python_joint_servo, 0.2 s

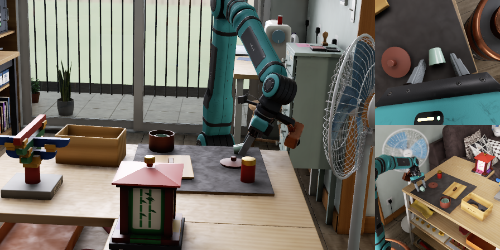R joints -31 2 116 -24 75 -55, 561 196 29, 3 -44 -90, -100 -9 1, 61. Camera 2402 487 613, -93 -24 -27, -26 97 3
arm.servo_j([-0.538, 0.037, 2.029, -0.422, 1.314, -0.960])
arm.gripper.move(0.061)

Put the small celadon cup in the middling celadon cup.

arm.servo_j([-0.539, 0.037, 2.030, -0.422, 1.315, -0.960])
arm.gripper.move(0.027)
